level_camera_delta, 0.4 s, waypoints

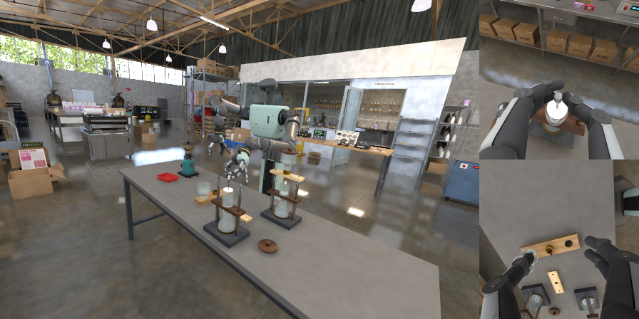R -147 348 1439, -3 100 -1, 82 3 58, 82, tips 0 -50 145, 23 48 147, 0 49 147, -23 101 131. L -26 323 912, -43 57 -70, -86 -2 51, 9, tips 0 13 145, 23 -2 144, 0 -14 147, -23 -87 141. Base. Camera 640, 2 25 97, 100 -7 0

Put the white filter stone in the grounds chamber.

R500500500500500500501t500499500i500500500m500500500r500502498 L500509503499500498491t500492497i500500500m500513495r500500500 B500500500
